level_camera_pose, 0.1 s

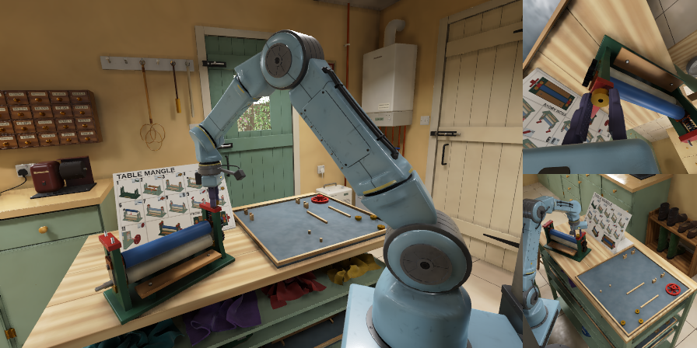R -156 231 697, 0 100 -1, -8 -1 -100, 24. Base. Camera 1291, -1 21 98, 100 6 0
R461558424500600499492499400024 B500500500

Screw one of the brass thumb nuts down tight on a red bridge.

R461558424500600499479499402000
